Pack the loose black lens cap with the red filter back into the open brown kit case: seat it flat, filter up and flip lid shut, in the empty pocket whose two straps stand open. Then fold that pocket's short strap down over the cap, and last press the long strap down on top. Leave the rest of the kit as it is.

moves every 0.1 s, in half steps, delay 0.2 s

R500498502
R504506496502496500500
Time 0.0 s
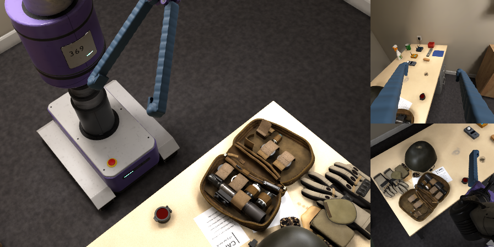C556 R445734424459555427422521560190e426592530

R513518491504488502500
R517530486508480505500
R520540482512474505495
R520544480516470505500
R518542482517470508492
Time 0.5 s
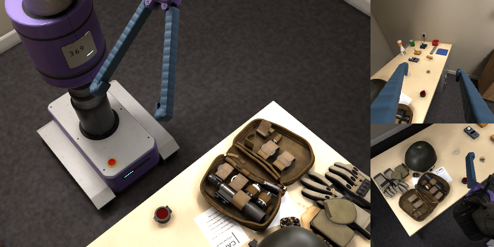C556 R448739421465557426416516552186e426593529

R516540483517470508500
R514540481518468506492
R510540483520468506500
R507538485520470506491
R508538483518470506500
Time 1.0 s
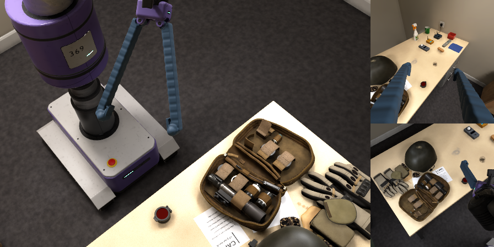C556 R453752415481567428404502527169e422592524

R508536483518468506492
R505534484516468505500
R505534484516468505492
R505536484516468505500
R503534484516468503491
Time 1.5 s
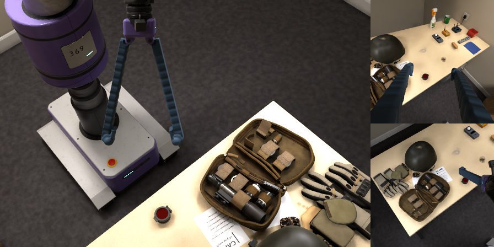C556 R455762410496577436400493498147e415591517

R503532484514468503500
R501532484514468503492
R501534486514468501500
R501534486512466499492
R501530486510466499500
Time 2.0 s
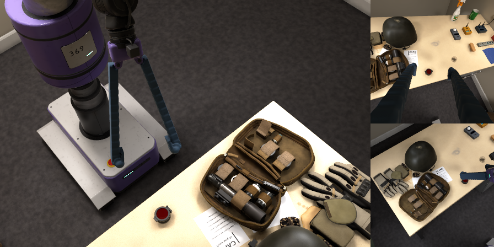C556 R457773406510585448406491467127e409593508

R501530486510466499491
R501530486510466499500
R501528484510466497491
R503528484509464495500
R501528484509464493491
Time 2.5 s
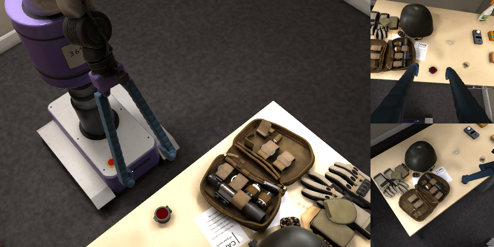C556 R457783401525590463422496438105e403597494

R501528484509464491500
R499528486507464491492
R499528486505466488500
R501526488505466488491
R501526488503466486500
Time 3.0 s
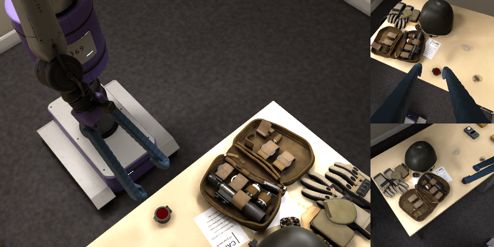C556 R458792397540590481448505415084e396606476

R501528488503466486491
R499526488503466486500
R499526490501466484500
R499526492502466482500
R499524490499466484500
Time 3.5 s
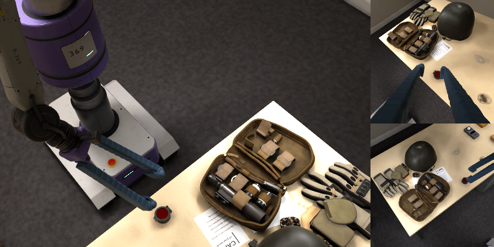C556 R458800393553585500479513403066e389621457

R501524490499468484500
R501524492500468482500
R499524492500468482500
R499524492498468482500
R501522492495468484500
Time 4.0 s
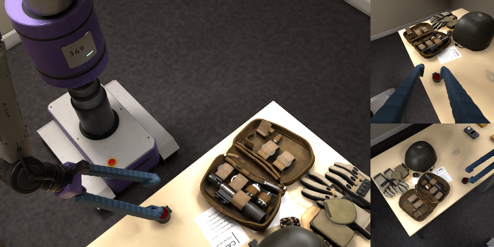C556 R459808391562576520514514402066e384641439

R501522492495468484500
R501522494497468484500
R501524492497468484500
R501520492495470486500
R501516494495474488500
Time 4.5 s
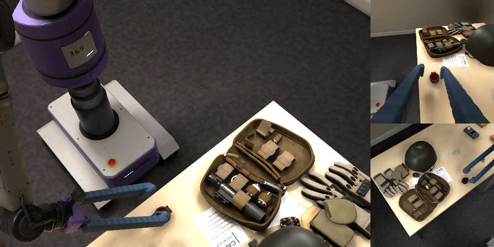C556 R459815388563568538546508411066e382666427

R500512498497480490500
R500510498497486494500
R500504500498492496500
hold
hold
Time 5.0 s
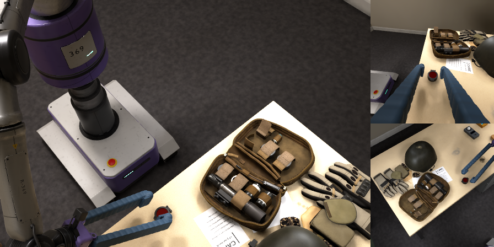C556 R459819387559564549564501423066e385685420

hold
hold
hold
R500494502
R500492502
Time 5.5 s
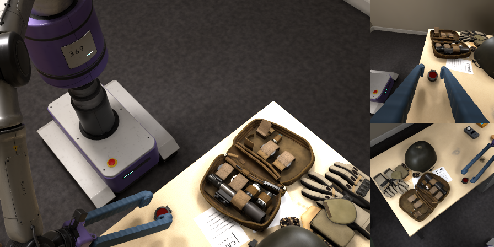C556 R459819387559564550564500423066e385687420

hold
hold
R502498502500500500497
R510508505
R517520508
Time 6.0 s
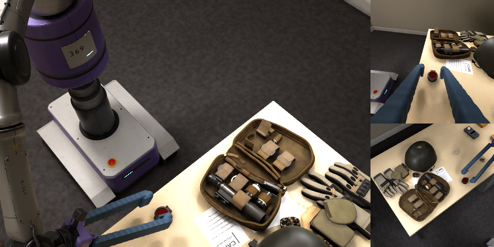C556 R459819387559564550564500423066e385686420

R517524508
R512522505
R506518505
R504516504498502500497
R502508502
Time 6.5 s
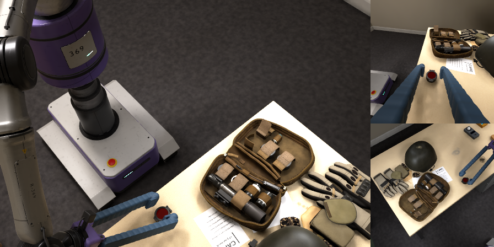C556 R463825388559564550564501423063e387690420

hold
hold
R500496502500500500460
R500496502500500500460
R498498500500500500460
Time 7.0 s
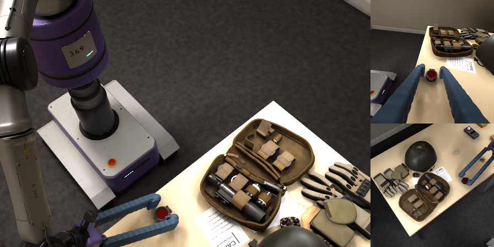C556 R464827389559564549564500423054e388691420

R498496500500500500490
R498496502500500500490
R500496502500500500490
hold
hold
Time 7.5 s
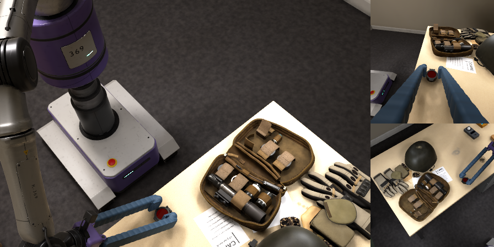C556 R463827389559564549564500423045e388691419

hold
hold
hold
R504478504
R509454509
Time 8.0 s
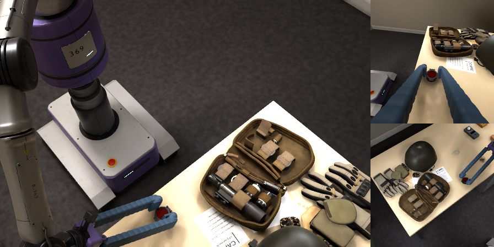C556 R464827389559564549564501423045e388691419

R517432516498498500500
R524422522500496500500
R541424534
R556436545502494500500
R567460554
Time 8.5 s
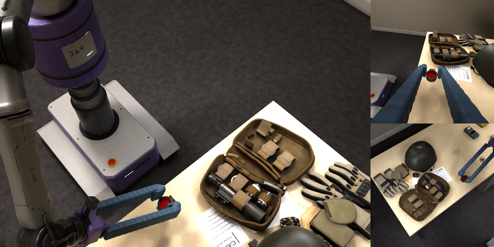C556 R468812392559564549564500423045e390679423

R573480561502496498500
R577494563
R577498561500498498500
R577498561500496500500
R577498563
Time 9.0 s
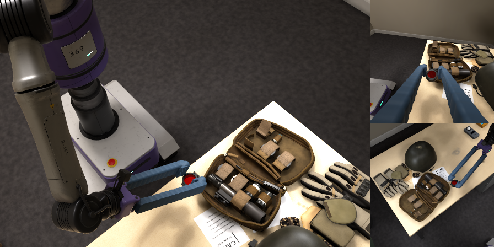C556 R488806408557564551567500426045e403667430

R577498563500498500500
R577496561500498498500
R577498561500498498500
R579500563500498498500
R577500563
